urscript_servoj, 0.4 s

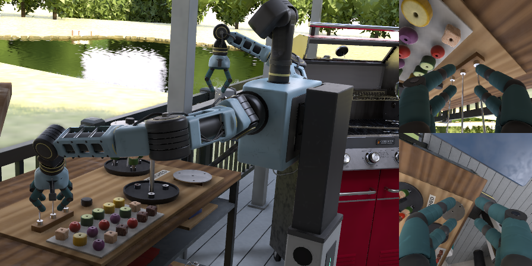R joints 122 68 -97 94 -76 112 -1, 442 -371 339, 0 0 -100, -88 -48 0, 27, tips 19 -22 131, 19 22 131, -19 22 131, -19 -22 131. L joints 50 89 -60 85 -66 61 34, 478 488 117, 36 -32 -88, 69 73 1, 27, tips 19 22 131, 19 -22 131, -19 -22 131, -19 22 131. Torso joints 745. Base. Camera -467 1403 639, 47 -85 -24, -87 -50 6
servoj([2.1361, 1.1840, -1.6948, 1.6375, -1.3204, 1.9557, -0.0111]) # right
rq_move(193) # right
set_thumb([0.019, -0.022, 0.131]) # right
set_index([0.019, 0.022, 0.131]) # right
set_middle([-0.019, 0.022, 0.131]) # right
set_ring([-0.019, -0.022, 0.131]) # right
servoj([0.8691, 1.5574, -1.0505, 1.4918, -1.1555, 1.0608, 0.6020]) # left
rq_move(192) # left
set_thumb([0.019, 0.022, 0.131]) # left
set_index([0.019, -0.022, 0.131]) # left
set_middle([-0.019, -0.022, 0.131]) # left
set_ring([-0.019, 0.022, 0.131]) # left
set_torso([0.745])
set_base([0.000, 0.000, 0.0000])

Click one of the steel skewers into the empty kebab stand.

servoj([2.1367, 1.1852, -1.6946, 1.6395, -1.3206, 1.9564, -0.0103]) # right
servoj([0.8300, 1.4338, -1.0797, 1.3609, -1.1476, 0.9083, 0.6470]) # left
rq_move(193) # left
set_ring([-0.019, 0.023, 0.131]) # left
set_base([0.000, 0.000, -0.0002])
